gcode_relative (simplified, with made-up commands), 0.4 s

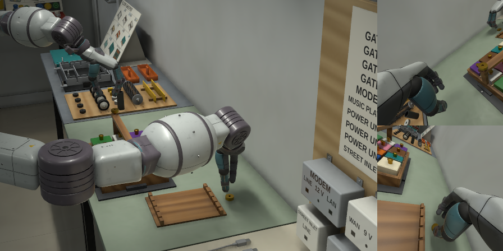R 912 -290 912, 0 0 -100, 51 86 0, 33, tips 21 32 154, 33 85 155, 9 85 155. L 683 285 1025, 1 0 -100, -99 12 -1, 32, tips 21 -32 153, 34 -84 155, 9 -84 155. Base. Camera 364 -1605 1708, 29 87 -40, 95 -32 -2

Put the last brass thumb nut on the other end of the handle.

T1 G91 G1 X5.8 Y-8.5 Z-11.2 A0.3 B-0.2 C-0.8 S33.9
